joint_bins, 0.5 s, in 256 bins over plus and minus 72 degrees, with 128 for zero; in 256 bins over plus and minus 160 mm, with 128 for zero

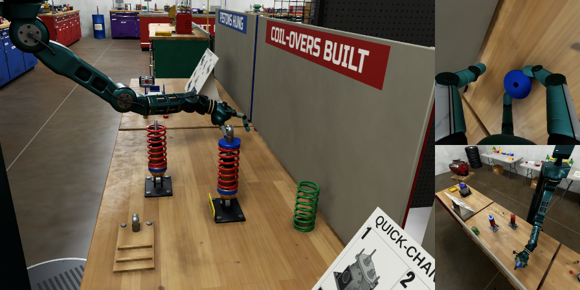R joints 12 44 45 -53 -22 -124, 756 -209 40, 51 -29 -81, -70 41 -58, 73, tips 0 -52 152, 35 20 155, -35 20 155. Torso joints 617. Base. Camera -209 -1233 566, 60 71 -38, 77 -64 3

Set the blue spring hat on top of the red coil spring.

128 128 131 134 126 122 99 128 128 128 128 128 128 128 128 128 163 128 128 128
